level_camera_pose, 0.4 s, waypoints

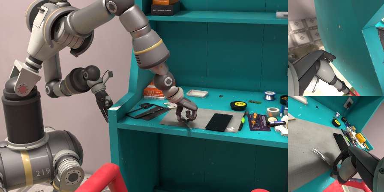R 141 640 1484, -3 100 0, 97 3 24, 0, tips 15 29 90, 16 45 92, 6 38 54, -9 35 48, -18 35 44. L -157 682 1697, 25 41 -88, -31 -83 -47, 81, tips 13 10 103, 18 -89 104, 3 -89 105, -11 -90 102, -24 -88 86. Camera 1407, -1 34 94, 100 3 0
R535660621497600500597503524000t500500500i500500500m500500500r500500500l500500500 L461670674525541412469417453081t500500500i500500500m500500500r500500500l500500500

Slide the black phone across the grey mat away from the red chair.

R534664620497600500598503521000t501505498i501495497
